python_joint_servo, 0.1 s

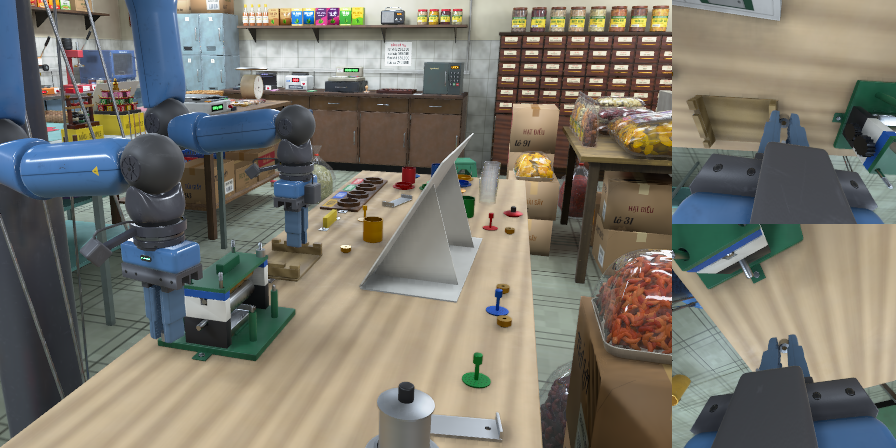R joints 15 -12 110 0 -98 -90, 350 -289 915, 1 0 -100, 97 -26 1, 15. L joints -15 -3 102 0 -99 5, 402 128 917, 0 0 -100, -17 -98 0, 14. Torso joints 829. Base. Camera 737 -938 1273, -22 93 -28, 97 23 1
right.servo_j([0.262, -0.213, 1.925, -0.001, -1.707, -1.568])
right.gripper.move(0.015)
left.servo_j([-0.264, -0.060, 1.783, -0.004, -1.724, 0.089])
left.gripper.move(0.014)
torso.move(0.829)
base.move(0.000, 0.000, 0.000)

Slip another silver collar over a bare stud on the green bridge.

right.servo_j([0.258, -0.213, 1.926, -0.002, -1.708, -1.564])
right.gripper.move(0.000)
left.servo_j([-0.261, -0.060, 1.782, -0.003, -1.724, 0.086])
left.gripper.move(0.000)
base.move(0.003, -0.043, 0.091)
